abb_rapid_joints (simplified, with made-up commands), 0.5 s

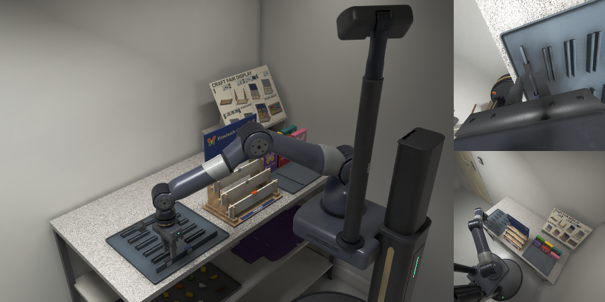R joints -59 72 41 0 68 -31, 388 546 866, 0 -1 -100, 100 -1 0, 28. Torso joints 548. Base. Camera -543 1163 1821, 64 -62 -46, -70 -71 -2
MoveAbsJ [-59.0,71.8,40.6,-0.1,67.9,-30.6], v10, fine, tool0;
g_MoveTo 28.1;
Set_torso [548.1];
Set_base [0.0,0.0,0.0];

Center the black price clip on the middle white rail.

MoveAbsJ [-59.5,74.4,37.0,0.0,68.5,-30.1], v40, fine, tool0;
Set_base [0.0,-0.1,0.0];
